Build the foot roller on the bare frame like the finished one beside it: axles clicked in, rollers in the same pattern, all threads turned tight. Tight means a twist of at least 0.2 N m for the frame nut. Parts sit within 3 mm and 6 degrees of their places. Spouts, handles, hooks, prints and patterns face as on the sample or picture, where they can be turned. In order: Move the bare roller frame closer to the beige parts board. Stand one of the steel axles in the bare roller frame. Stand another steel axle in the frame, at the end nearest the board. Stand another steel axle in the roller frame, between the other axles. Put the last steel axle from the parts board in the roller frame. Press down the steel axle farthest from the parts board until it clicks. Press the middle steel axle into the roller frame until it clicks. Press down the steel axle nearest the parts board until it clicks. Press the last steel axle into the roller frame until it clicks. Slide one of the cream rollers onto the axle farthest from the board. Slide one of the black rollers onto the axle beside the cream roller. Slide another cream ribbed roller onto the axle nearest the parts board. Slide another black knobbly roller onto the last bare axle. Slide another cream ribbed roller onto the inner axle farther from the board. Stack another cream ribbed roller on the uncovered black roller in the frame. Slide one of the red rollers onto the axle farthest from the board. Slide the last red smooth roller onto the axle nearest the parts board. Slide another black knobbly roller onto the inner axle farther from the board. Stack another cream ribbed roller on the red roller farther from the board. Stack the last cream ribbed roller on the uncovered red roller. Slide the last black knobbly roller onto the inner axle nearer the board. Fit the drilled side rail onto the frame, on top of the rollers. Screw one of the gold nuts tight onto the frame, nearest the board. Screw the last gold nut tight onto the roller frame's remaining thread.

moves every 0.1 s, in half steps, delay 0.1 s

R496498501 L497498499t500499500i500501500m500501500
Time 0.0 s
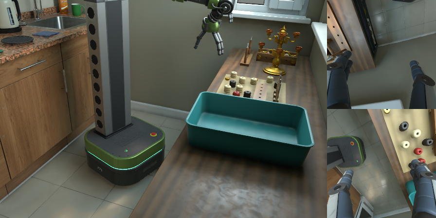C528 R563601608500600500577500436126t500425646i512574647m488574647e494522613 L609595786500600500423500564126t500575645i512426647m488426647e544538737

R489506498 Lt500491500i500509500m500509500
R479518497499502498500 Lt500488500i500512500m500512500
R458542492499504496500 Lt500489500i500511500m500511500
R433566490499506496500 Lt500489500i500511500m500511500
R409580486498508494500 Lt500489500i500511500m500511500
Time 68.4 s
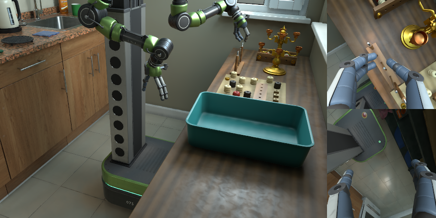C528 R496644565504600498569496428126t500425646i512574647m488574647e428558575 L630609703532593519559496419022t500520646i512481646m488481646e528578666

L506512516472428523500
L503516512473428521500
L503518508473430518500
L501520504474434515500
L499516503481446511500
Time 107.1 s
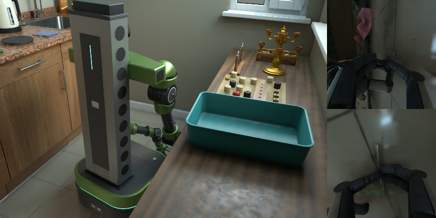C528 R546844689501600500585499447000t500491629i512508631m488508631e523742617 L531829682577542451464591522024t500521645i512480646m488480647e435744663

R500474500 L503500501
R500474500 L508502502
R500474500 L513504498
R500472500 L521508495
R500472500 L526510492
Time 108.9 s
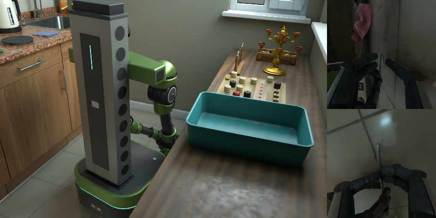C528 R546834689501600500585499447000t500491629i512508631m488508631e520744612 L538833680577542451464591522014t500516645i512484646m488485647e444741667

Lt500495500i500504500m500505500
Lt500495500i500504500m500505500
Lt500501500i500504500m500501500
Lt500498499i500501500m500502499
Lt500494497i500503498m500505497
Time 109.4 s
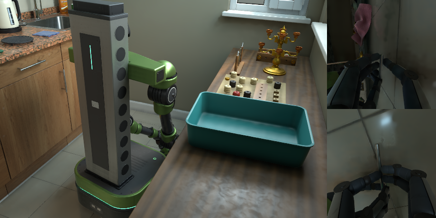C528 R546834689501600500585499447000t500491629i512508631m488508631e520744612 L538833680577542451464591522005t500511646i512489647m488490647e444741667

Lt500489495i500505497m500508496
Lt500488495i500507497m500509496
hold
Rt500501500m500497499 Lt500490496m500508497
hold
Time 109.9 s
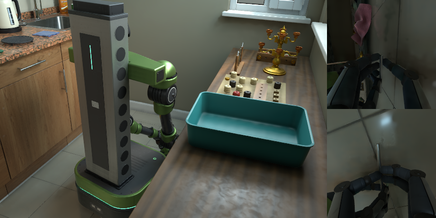C528 R546834689501600500585499447000t500491629i512505629m488507630e520744612 L538833680576542451464591522003t500510645i512489646m488491646e444741667

hold
Rm500499499
Rt500500499m500500499
Rt500498500i500502500m500502500
Rt500497500i500503500m500503500
Rt500495500i500505500m500505500
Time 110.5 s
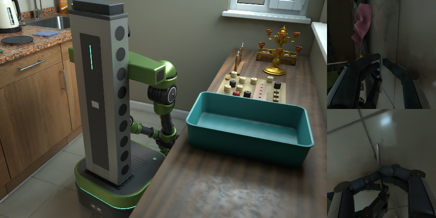C528 R546834689501600500585499447000t500490629i512506629m488508630e520744612 L538833680576542451464591522003t500510645i512489646m488491646e444741667

Rt500492500i500510501m500509500
Ri500510501
hold
Rt500498501i500504501
hold
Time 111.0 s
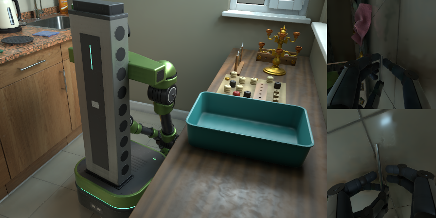C528 R546834689501600500585499447018t500482629i512517630m488517630e520744612 L538833680577542451464591522003t500510645i512489646m488491646e444741667

hold
R500496500
R500494500
R500490500
R502478499
R507460500
R514434503
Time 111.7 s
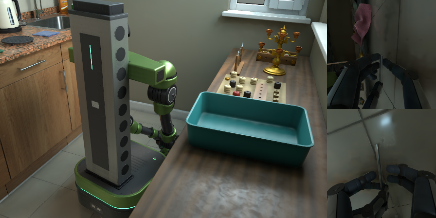C528 R546833689501600500585499447019t500481630i512518631m488517630e520744611 L538833680577542451464591522003t500510645i512489646m488491646e444741667

R522408504
R525388505 L502496506500498500500
R528380505 L499494517497492499500
R524394503 L498488537493484500500
R518420502 L494480559486474500500t500491496i500508497
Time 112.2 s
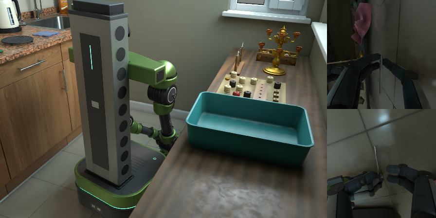C528 R550814690501600500585499447019t500481630i512518631m488517630e519745609 L538833681577542452464591522003t500510645i512489646m488491646e444741667

R513450501 L491474580482466498500
R506474501 L486470594479460497500
L480468600476458497500
L476466600476456497500
L471466601476456497500
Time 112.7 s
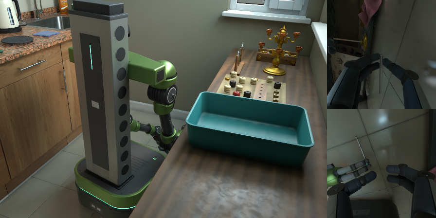C528 R553803690501600500585499447019t500481630i512518631m488517630e520745609 L537828698587536467462592500003t500510645i512489646m488491646e441741671

L466466600477458494500
L461466601477458494500
L457466601476458492500
L451466600476458492500
L446464599474458491500
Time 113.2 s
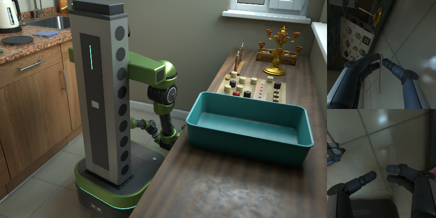C528 R553803690501600500585499447019t500481630i512518631m488517630e520745609 L530821720595529490469591472003t500510645i512489646m488491646e436741675

L440464598476458490500
L436462596476458490500
L431462595476460490500
L424460592475460488500
L418460589476460485500
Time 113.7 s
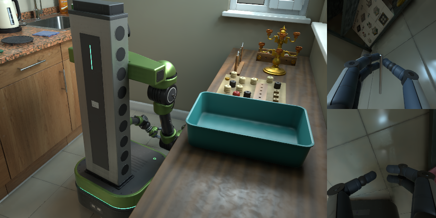C528 R553803690501600500585499447019t500481630i512518631m488517630e520745609 L518813742596523515487585449003t500510645i512489646m488491646e430742677

L413458585476460485500
L409458583477460484500
L403456577476462482500
L396456575478462481500
L391454571477462480500
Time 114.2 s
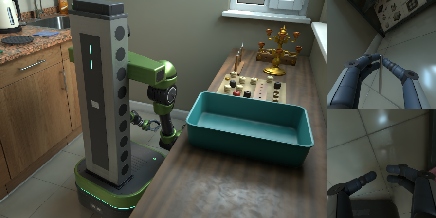C528 R553803690501600500585499447019t500481630i512518631m488517630e520745609 L499804761590519539513574434003t500510645i512489646m488491646e423743678

L386452564478462478500
L384452556478462478500
L381450549480464477500
L378448544480466477500
L375448536481466475500
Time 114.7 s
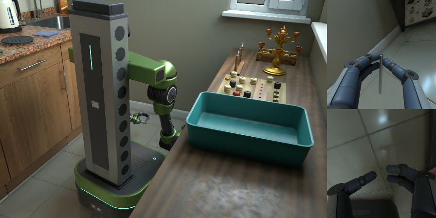C528 R553803690501600500585499447019t500481630i512518631m488517630e520745609 L475794776579514559542558430003t500510645i512489646m488491646e416744675

L374448527482468473500
L374446520485468474500
L374442513488470475500
L374442503488470475500
L373440494488472472500
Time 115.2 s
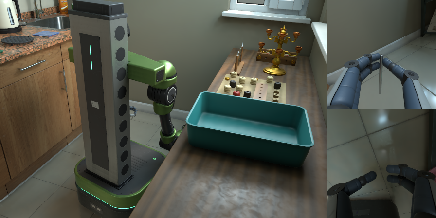C528 R553803690501600500585499447019t500481630i512518631m488517630e520745609 L447783782565510575567538436003t500510645i512489646m488491646e410745670

L376438484489474473500
L376436477491474472500i500509496
L380434468492476474500
L383434458494476473500
L390432451497478473500
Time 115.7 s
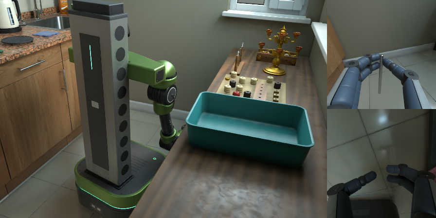C528 R553803690501600500585499447019t500481630i512518631m488517630e520745609 L420770780551506586584518449003t500510645i512490646m488491646e407747662

L398434445498480475500
L414440447500484478500
L437452456500488486500
L461470471501492490500
L481484486
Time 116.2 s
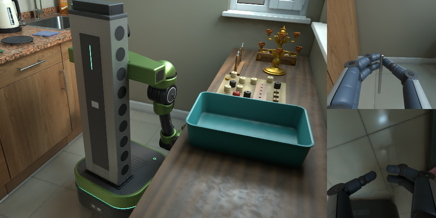C528 R553803690501600500585499447019t500481630i512518631m488517630e520745609 L399757770540501592592502460003t500510645i512490646m488491646e409748654

L494494494
hold
hold
hold
R502494499 L502494499
R502486499e501488502 L500486500e500488500
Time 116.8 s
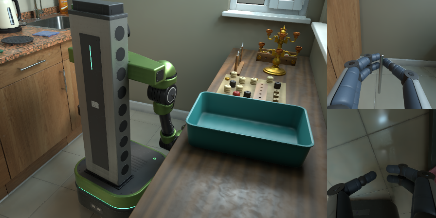C528 R553803690501600500585499447019t500481630i512518631m488517630e520745609 L397755768538500592592500462003t500510645i512490646m488491646e409748653

R500476500e501476502 L500474500e500476500
R500466500e501462502 L499464498e498462501
R499456498e501454502 L499454498e500454500
R500446500e501448502 L501444497e500450500
R500436500e500446500 L502436499e500446500
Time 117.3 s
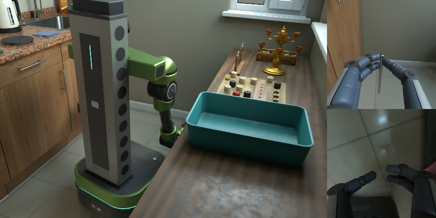C528 R553797690501600500585499447019t500481630i512518631m488517630e520740609 L397749768538500592592500462003t500510645i512490646m488491646e409743653

R500434500e501446502 L502434499e500446500
R499438498e501446502 L500438500e500446500
R499444498e501446502 L500442500e498446501
R499446498e501446502 L500444500e498446501
R500446500e501446502 L499444498e500446500
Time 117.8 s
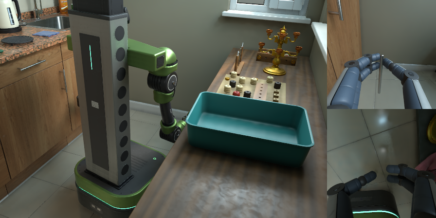C528 R553784690501600500585499447019t500481630i512518631m488517630e520728609 L397736768538500592592500462003t500510645i512490646m488491646e409731653

R500444500e501446502 L499444498e500446500
R500444500e501446502 L499442498e500446500
R502446499e501446502 L502444499e500446500
R502444499e501446502 L502444499e500446500
R502446499e501446502 L502446499e500446500
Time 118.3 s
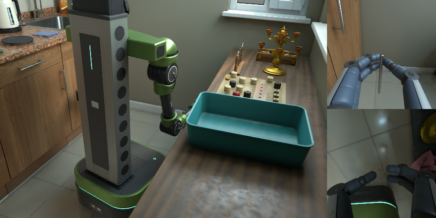C528 R553772690501600500585499447019t500481630i512518631m488517630e520717609 L397724768538500592592500462003t500510645i512490646m488491646e409720653

R500444500e501446502 L499444498e498446501
R499448498e501446502 L499446498e498446501
R499446498e501446502 L499444498e498446501
R499444498e501446502 L500444500e500446500
R500446500e501446502 L500446500e500446500
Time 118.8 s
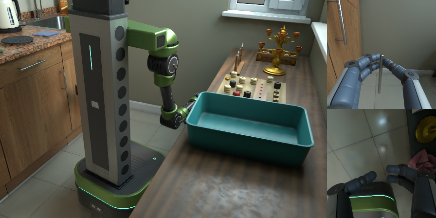C528 R553761690501600500585499447019t500481630i512518631m488517630e520705609 L397713768538500592592500462003t500510645i512490646m488491646e409708653

R500448500e501446502 L502446499e500446500
R500446500e501446502 L501444497e500446500
R499446498e501446502 L501444497e500446500
R499444498e501446502 L499444498e498446501
R501446497e501446502 L499446498e498446501
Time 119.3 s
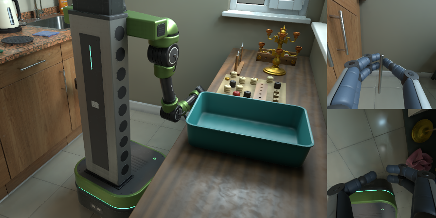C528 R553749690501600500585499447019t500481630i512518631m488517630e520693609 L397701768538500592592500462003t500510645i512490646m488491646e409697653

R502446499e501446502 L500446500e498446501
R502446499e501446502 L500446500e500446500
R500448500e501446502 L502446499e500446500
R499452498e501446502 L501450497e500446500
R499460498e501448502 L501458497e498450501
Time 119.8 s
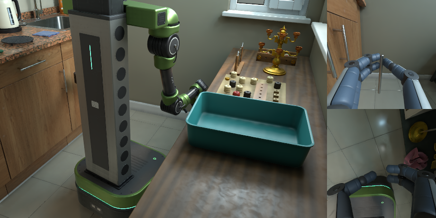C528 R553738690501600500585499447019t500481630i512518631m488517630e520682609 L397690768538500592592500462003t500510645i512490646m488491646e409685653

R499470498e501462502 L499470498e498462501
R500482500e501478502 L499482498e498478501
hold
hold
hold
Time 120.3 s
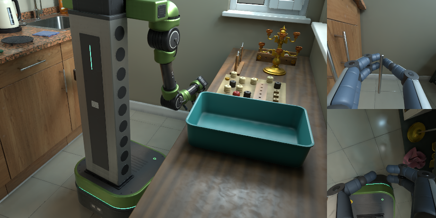C528 R553733691501600500585499447019t500481630i512518631m488517630e520675609 L397686768538500592592500462003t500510645i512490646m488491646e409678653

R501496497
R501492497 L502492499
R501486497e501486502 L502484499e500486500
R500476500e501474502 L502474499e500476500
R500464500e501462502 L499464498e498462501
R499454498e501456502 L499454498e498456501
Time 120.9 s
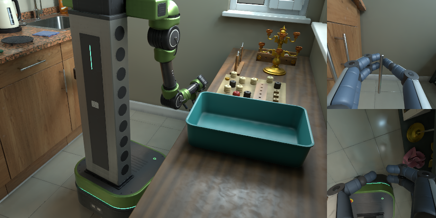C528 R553731691501600500585499447019t500481630i512518631m488517630e520673609 L397683768538500592592500462003t500510645i512490646m488491646e409676653

R499444498e501450502 L499444498e498450501
R499436498e501446502 L499434498e500448500
R499436498e501446502 L501436497e500446500
R501438497e501446502 L501438497e500446500
R501444497e501446502 L502442499e500446500
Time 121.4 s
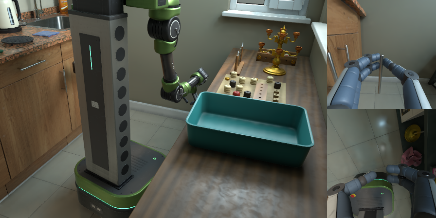C528 R553719691501600500585499447019t500481630i512518631m488517630e520663609 L397671768538500592592500462003t500510645i512490646m488491646e409666653

R502446499e501446502 L500442500e498446501
R500446500e501446502 L500444500e498446501
R500444500e501446502 L499442498e500446500
R499446498e501446502 L501446497e500446500
R499444498e501446502 L501444497e500446500
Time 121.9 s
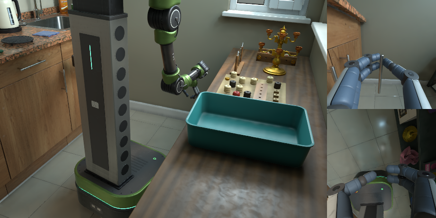C528 R553707691501600500585499447019t500481630i512518631m488517630e520651609 L397659768538500592592500462003t500510645i512490646m488491646e409654653

R501446497e501446502 L501446497e500446500
R502444499e501446502 L501444497e500446500
R502446499e501446502 L499446498e500446500
R500444500e501446502 L499444498e498446501
R499448498e501446502 L499446498e498446501
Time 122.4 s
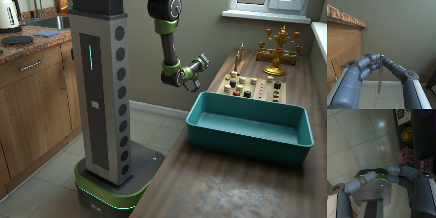C528 R553695691501600500585499447019t500481630i512518631m488517630e520640609 L397648768538500592592500462003t500510645i512490646m488491646e409643653

R499446498e501446502 L501444497e500446500
R501446497e501446502 L501444497e500446500
R501444497e501446502 L501442497e500446500
R501446497e501446502 L502444499e498446501
R499444498e501446502 L502444499e498446501
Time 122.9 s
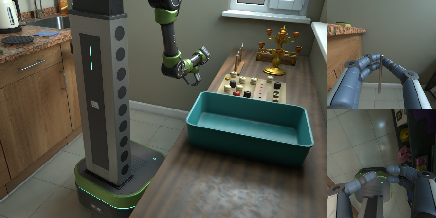C528 R553684690501600500585499447019t500481630i512518631m488517630e520628609 L397636768538500592592500462003t500510645i512490646m488491646e409631653

R500446500e501446502 L501446497e498446501
R500444500e501446502 L499444498e498446501
R500446500e501446502 L499444498e498446501
R501444497e501446502 L499444498e498446501
R501446497e501446502 L501446497e500446500
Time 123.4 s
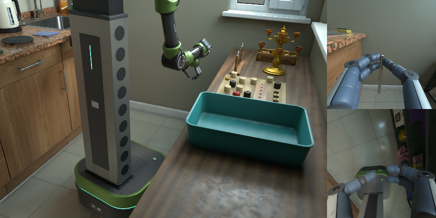C528 R553673691501600500585499447019t500481630i512518631m488517630e520617609 L397625768538500592592500462003t500510645i512490646m488491646e409620653

R501452497e501446502 L501450497e500446500
R499460498e501448502 L501458497e498448501
R499470498e501460502 L501470497e498460501
R499482498e501476502 L501482497e498476501
hold
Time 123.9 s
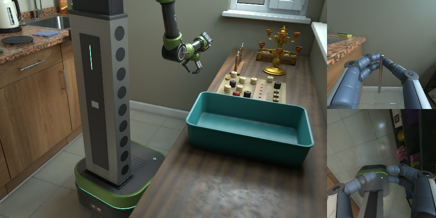C528 R553664691501600500585499447019t500481630i512518631m488517630e520606609 L397616768538500592592500462003t500510645i512490646m488491646e409609653

hold
hold
R491502487
R481508472498500501500 L499496498
R460520447
R443528425497498502500
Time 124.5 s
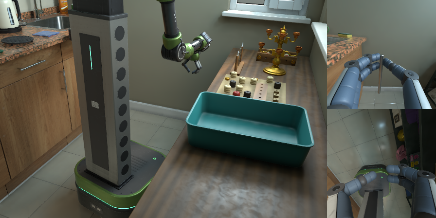C528 R552664689501600499585499447019t500481630i512518631m488517630e519605608 L397616768538500592592500462003t500510645i512490646m488491646e409608653

R429532405497498502500
R424530397497498502500
R422526391497498502500
R421520389495498503500
R421514387495498503500
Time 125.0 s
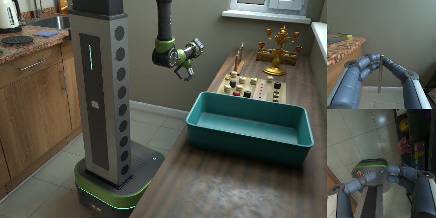C528 R537670671499600497585499448019t500481630i512518631m488517630e507608590 L397615768538500592592500462003t500510645i512490646m488491646e409608653

R423506385495498503500
R426498386495498503500
R428492385495498503500
R429484384495498503500
R429478384495498503500
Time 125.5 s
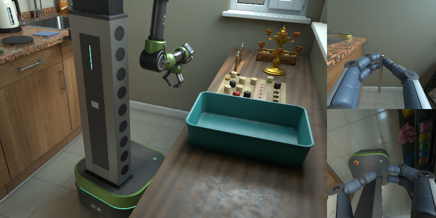C528 R520672647497600494586499449019t500481630i512518631m488517630e494605567 L397615768538500592592500462003t500510645i512490646m488491646e409608653

R432470384495496503500
R433464386
R438458390495498503500
R444456398495498503500
R458462420
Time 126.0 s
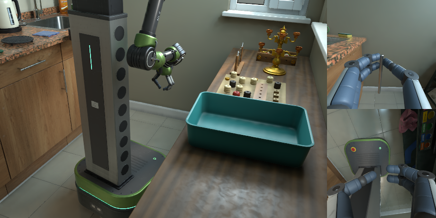C528 R505665623496599491587499451019t500481630i512518631m488517630e483594545 L397615768538500592592500462003t500510645i512490646m488491646e409608653

R471470442497498502500 L502498499
R484482470
R494492487
hold
hold
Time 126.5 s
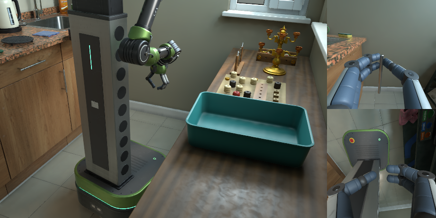C528 R498659611494599489588499452019t500481630i512518631m488517630e478586535 L397615768538500592592500462003t500510645i512490646m488491646e409608653

hold
hold
R502500499
hold
R502502499
hold
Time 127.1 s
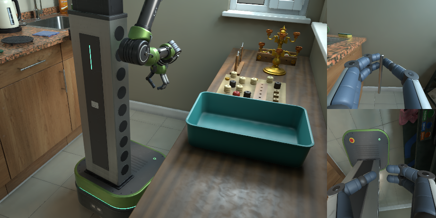C528 R499659611494599489588499452019t500481630i512518631m488517630e477586535 L397615768538500592592500462003t500510645i512490646m488491646e409608653

hold
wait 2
B500500496
B500499489
B500499481
B500499473
